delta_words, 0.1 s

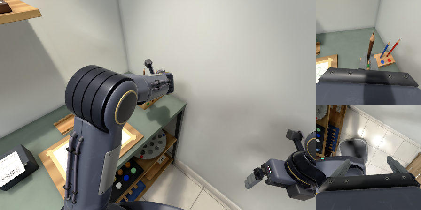R 319 462 128, 0 100 0, 98 0 -20, 110. L -67 447 597, -41 55 73, 88 1 48, 6. Base. Camera 627, 0 71 71, 100 0 0

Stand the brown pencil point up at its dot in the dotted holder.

R right 0 tipaway 0 L right 10 down 3 away 10 tipaway 10 cw 6 tipleft 5 close 1 B500500500
